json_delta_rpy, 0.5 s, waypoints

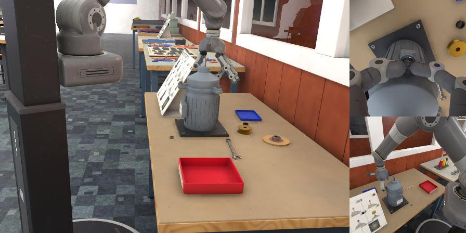R 640 52 206, 0 0 -100, 56 -83 0, 6, tips 0 -15 158, 30 113 167, 0 14 160, -30 112 167. Base. Camera -317 -1035 488, 55 77 -31, 82 -57 4

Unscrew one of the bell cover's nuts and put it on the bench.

{"arm": {"position": {"x": 0.7, "y": 1.0, "z": 0.0}, "rotation": {"roll": 0.1, "pitch": -0.2, "yaw": 5.4}, "grip": 0.05, "thumb": {"thumb_x": 0.0, "thumb_y": -0.8, "thumb_z": -0.1}, "index": {"index_x": 0.0, "index_y": -1.2, "index_z": 0.8}, "middle": {"middle_x": 0.0, "middle_y": 0.6, "middle_z": -0.1}, "ring": {"ring_x": 0.0, "ring_y": -1.1, "ring_z": 0.8}}}
